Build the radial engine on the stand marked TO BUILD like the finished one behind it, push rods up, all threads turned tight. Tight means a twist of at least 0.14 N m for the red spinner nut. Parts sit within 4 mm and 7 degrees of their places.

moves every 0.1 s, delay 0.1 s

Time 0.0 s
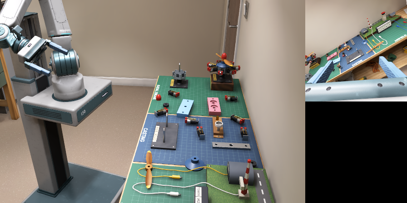C528 R416599511590538479464536414110e387530594

hold
B505500503
B518500510
B534501520
B547501527
B551501529
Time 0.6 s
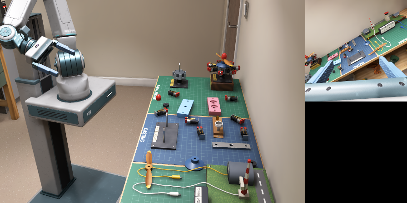C528 R423599510591538481467536413110e392530592

B547501525
B534501520
B517500510
hold
hold
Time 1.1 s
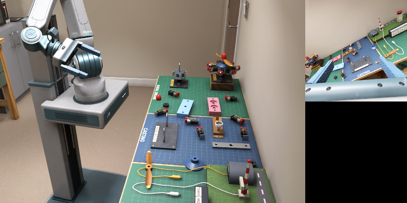C528 R449599506592538488474536410110e411530586

hold
hold
hold
hold
hold
R502501499501500500500
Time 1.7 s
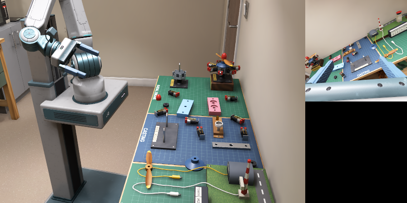C528 R448599506592538488473536410110e410530586

R503502497502499500500
R506504496503499500500
R508505494504499500500e500498487
R510506494505499500500e500497485
R512508493505498501500e503496480
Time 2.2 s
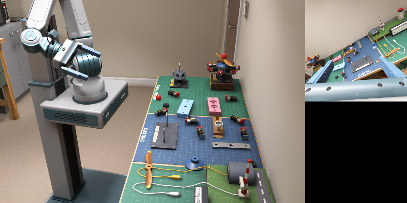C528 R450601505592538491475539412110e411529582

R515511491506498501500e507496477
R518512491507498502500e510496474
R520514491508498502500e513496473
R522516491508498503500e517497471
R524518492509498504500e521498471
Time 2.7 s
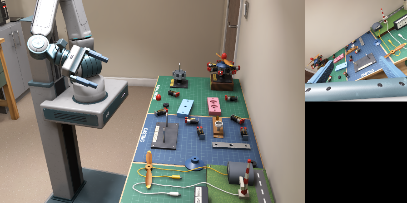C528 R458606501591541499477549416110e415527569

R527519493508498505500e525499472
R529522495508497506500
R531524496508497508500e535502475
R532524498507497509500e539504479
R533525500505497509500e543505485
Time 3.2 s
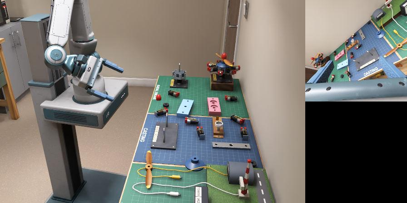C528 R473617497586550510475559423110e430526554

R533526502504497510500e547508489
R534527504503497511500e549510495
R535526507502497512500e551512502
R535526509500497512500e551515509
R534525510498496511500e551517516
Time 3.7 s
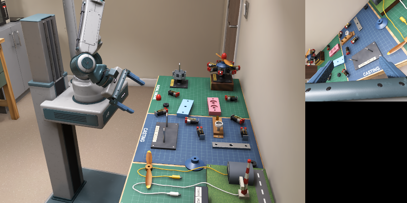C528 R491631499574565519468558425110e456531550

R533523512497496511500e549519523
R533520514495496510500e546521530
R533518516494495510500e542522536
R532517517492495509500e538524541
R532514518491495508500e532525544
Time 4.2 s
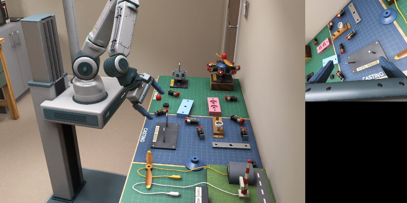C528 R509642506558579519464546419110e480541564

R531511519490494506500e526526547
R530509521490494505500e520527548
R529507522490494504500e515527549
R528504522490494503500e510526548
R526502523490494502500e505525546
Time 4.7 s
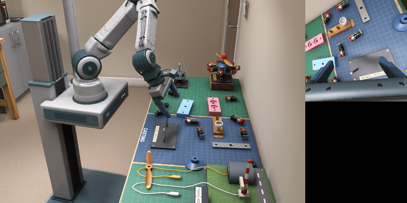C528 R524647516548587511468529410110e493555589

R524501523491494501500e501524544
R523500524491494500500e498523541
R521499523492494500500e495521537
R518498521492495499500e493519533
R516498519493495499500e493517529
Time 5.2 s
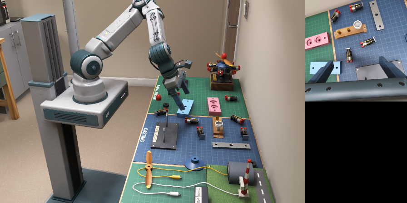C528 R538648530545589500479510403110e493567611

R514497518495496499500e493515524
R511498515496497499500e493512519
R508498512497497499500e495510514
R505498509497498499500
R503499505
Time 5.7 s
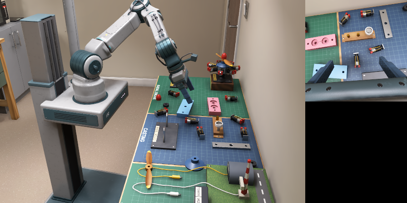C528 R545647539547588495486501401110e489575623

R501500502
hold
hold
hold
R501512499500499500460
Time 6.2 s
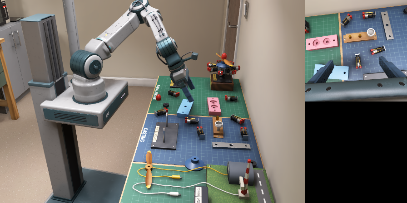C528 R545646541548588494487500401110e488576625

R502526498500499500460e512513497
R502538497500500500460e517522497
R502542497500500499500e518524496
R502537498e515521496
R501528498500500500460e511517497
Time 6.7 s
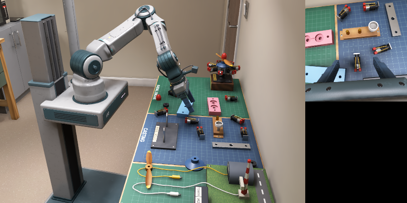C528 R547663540548587494488500401070e494583624

R500515499500500500467
R500506500
hold
hold
hold
hold
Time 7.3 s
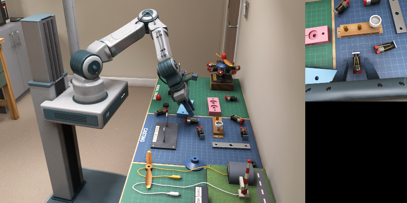C528 R547668539549587494488500401037e497588623

R500508500
R500517500
R500523499499500500500
R499522500e506518503
R499519500
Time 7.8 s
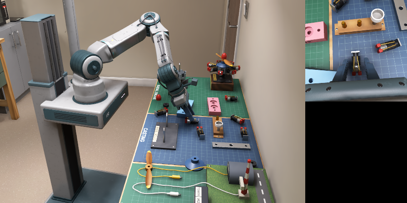C528 R547675539549587494488500401037e499591622

R500515500
R500509499
hold
hold
R500500500500500500463
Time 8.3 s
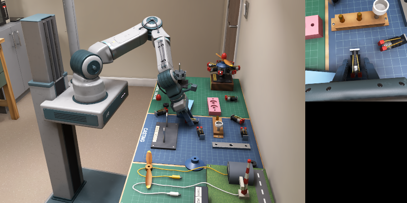C528 R547681539549587494488499401037e501596623

hold
hold
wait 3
Re500494497
Re499478490
R500500501e498465483
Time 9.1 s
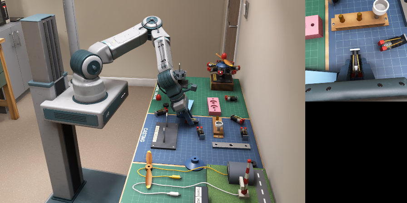C528 R547681539549587494488499401025e501595622

Re497462479
Re497464478
Re496466476
Re496468475
R500500501e495470474
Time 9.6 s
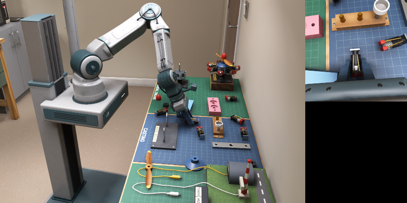C528 R547681539549587493488499401025e500577611

R500499501e494472474
R500491501e490474480
R500480500e485474489
R499467504500499500500e474468494
R498458510500498500500e463461496
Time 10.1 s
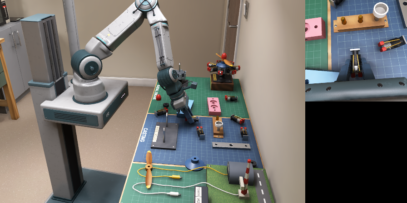C528 R547677539549587493487499401025e495563601

R496457523500497500500e454459500
R493462535500496500500e451463503
R491475546500494500500e453472507
R490486552500493500500e459480508
R490493555500493501500e464486509
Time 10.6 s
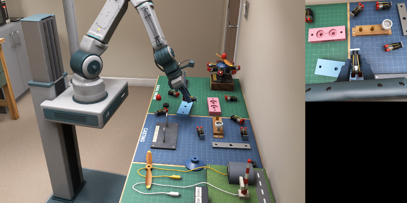C528 R544658553549587496494499400025e473544601

R489495556500493501500
R489496556500493500500
R489497555501492500500e472492505
R489497555501492500500e474496510
R490496555500493500500e475497511
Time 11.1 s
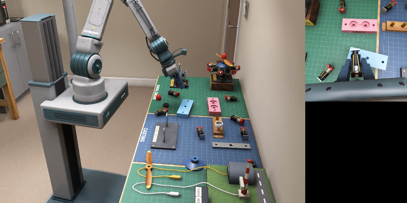C528 R538655582549587503507500400025e455538604

R490496556500493500500e477498510
R490496556500493500500e478500511
R489496555500493500500e478503516
R489496556501493500500e477507522
R489496556501493500500
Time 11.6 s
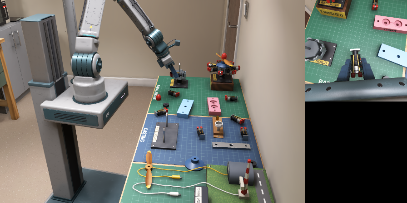C528 R532654609548587508518499402025e443538610

R490496555500493500500
R490499551500493500500
R491504545501494500500
R495511530501496500500
R498515514
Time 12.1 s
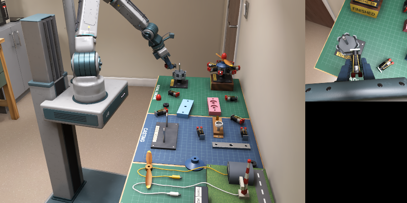C528 R526652637547587514530500405025e432544623

R499512503
hold
hold
R500500499
hold
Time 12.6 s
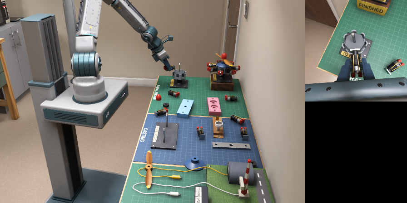C528 R525657643546587516532500405025e434546624

hold
R500500500
hold
R500502501
R500505501
R501506501499500500500
R501505501
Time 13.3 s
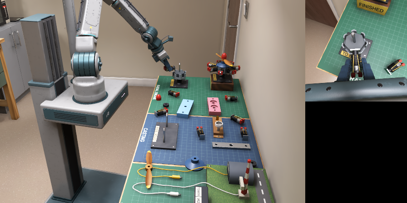C528 R525658643546587516532500405025e435546624

R501505501
R500505500
R500505500
R500505500
R500505500
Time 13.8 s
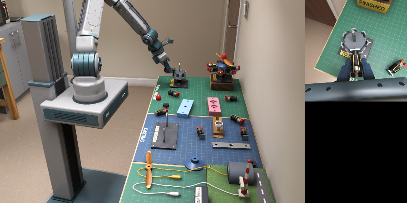C528 R525661643546587515532499405025e437547626

R500505499e503502502
R500505500
R500506500
R500505500
R500505499
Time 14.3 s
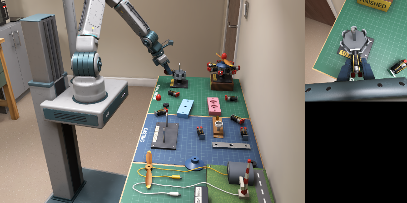C528 R525664644546587515533499405025e439548627

R499505499
R499505500
R500505500
R500505500
R500505500
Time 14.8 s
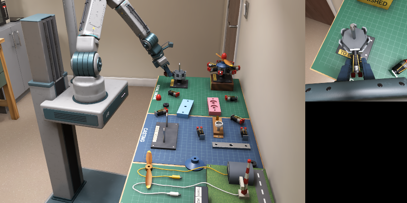C528 R525667643546587515532499405025e440550628

R500505500
hold
hold
R499501499500499501518
hold
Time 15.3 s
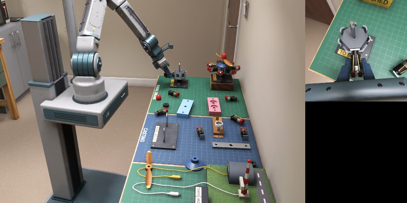C528 R525668644547587515533499405025e440551630

R500501500500500500500
hold
R500500500
R500493500
R500483500
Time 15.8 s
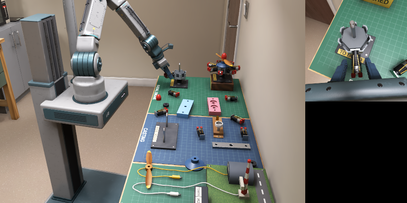C528 R525669644546587516533499406043e440551630

R503470498e491484481
R508460495500501500500e478490491
R518460489500502500500e482497499
R530466481500504500500e498501501
R541478473500506500500
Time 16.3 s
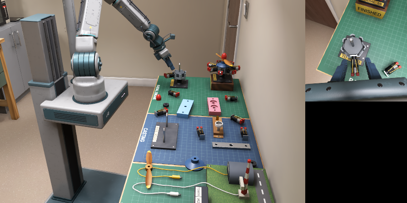C528 R527655642546587515532499405043e434545624

R546489470500506500497
R547497469500506500500
R547499469500506500500
R547500469500506500500
R548500469501507500500
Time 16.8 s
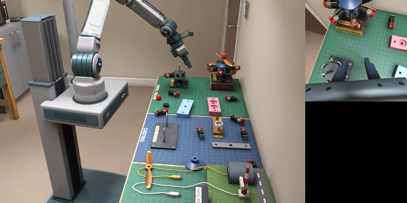C528 R552647627547588510521499402040e449550625

R548500469501507500500
R547500469500506499500e539520500
R547499469500506499500e539522498
R547499469500506500497
R547502469500506500500
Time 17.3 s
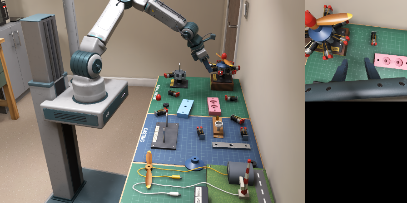C528 R577647611548588505510500401040e470560626

R545505470500506499497
R539514474501506499500
R532524479501504499500
R521532485500503500500
R512535492e517523498
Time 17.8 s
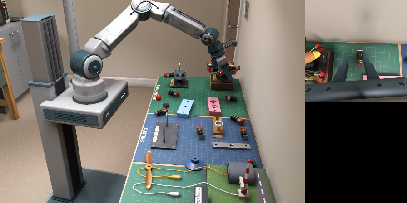C528 R599653597548588500500500400037e490573620

R504531497500501499500e511518501
R501525500
R500515499
R500507500
hold
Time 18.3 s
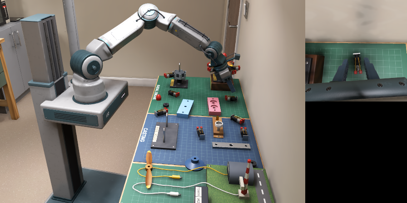C528 R602667595548587499499500400037e496581619

R499500500
hold
R499505499
R499514499
R499522499499500500500
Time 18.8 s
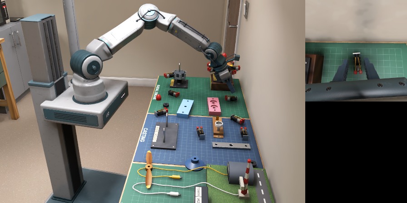C528 R602668595549587499499500400037e497581619

R499524499
R499521499
R499518499
R500512500
R500505500
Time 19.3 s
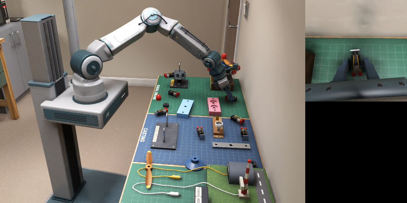C528 R602680594549587499499499400037e499586619

R500501500
R500500500500500500463
hold
hold
hold
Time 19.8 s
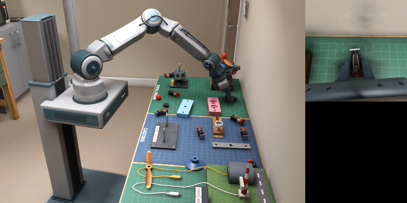C528 R602681594549587499499499400025e500587619

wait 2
R500489500
R500478500
R499464500e490484503
R498457500500499500500e487481503
R496450503500497500500e484475501
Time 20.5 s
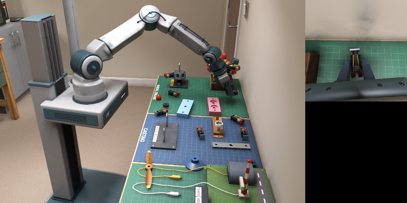C528 R602670594549587499499499400025e497583619

R491449506500495500500e481471499
R483452511500491500500e476465498
R475459516500487500500e472463496
R469470520500483500500e471463493
R466482521500482501500e473467491
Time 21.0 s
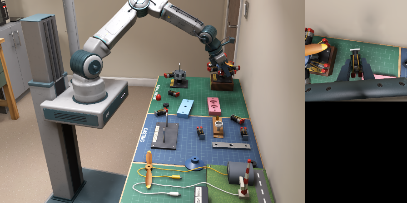C528 R593646600549587506514499401025e486567618

R465492522500481501500e476471490
R465497522500481501500e478475489
R464500522501481500500e480477488
R464500522501481500500
R465500522500481500500
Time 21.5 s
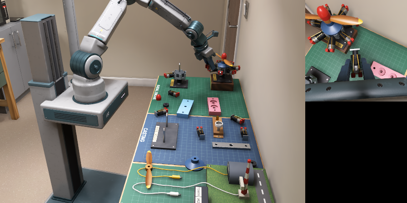C528 R574643611544587523547499412025e473551613

R465500521500481501500
R464500521500481501500
R464500521500481501500
R465499521500481500500
R465500522500481501500e485490493
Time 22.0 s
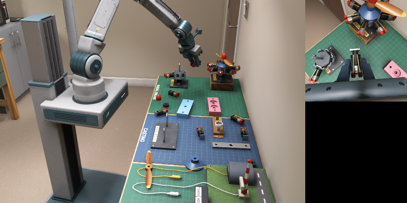C528 R556643622533587536574499433025e465542606

R464500522500481501500e486492494
R465502521500482500500e488493494
R468510519500484500500
R473519516500486501500
R482527511500490501500
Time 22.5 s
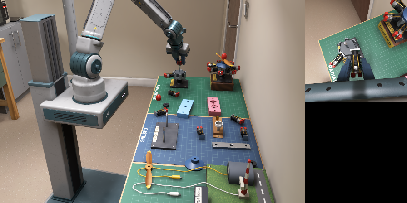C528 R538646632520587544591499459025e458538602

R490530505500495500500
R496527501500498500500
R499521500
R500511500
R500504499
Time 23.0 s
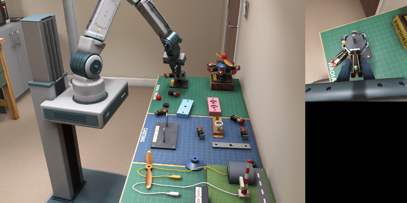C528 R534658634517588545594500466025e464542606

hold
hold
hold
R500501500
R500503499
R499504499
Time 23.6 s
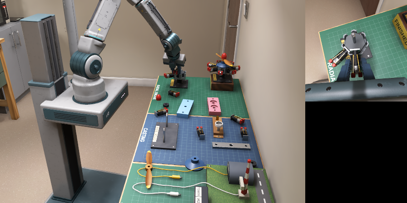C528 R534660634517588545594500466025e465543606

R499504499
R499504499
R500505499
R500505500
R500505500
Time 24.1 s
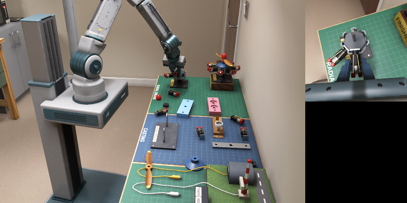C528 R534662634517588545594500466025e466544607

R500505500
R500505499e502504505
R500505500
R500505500
R500505500
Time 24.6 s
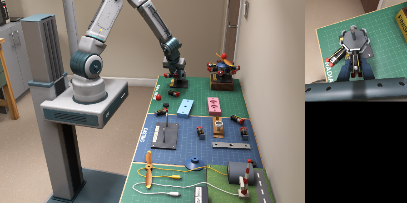C528 R534665634517588545594500466025e468546609

R500505499
R500505500
R500505500
R500505500
R499505500
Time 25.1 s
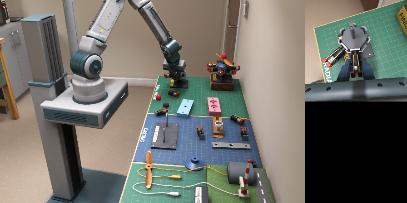C528 R534668634517588545594500466025e469547610

hold
R500501500
hold
hold
R500501500500500500518
hold
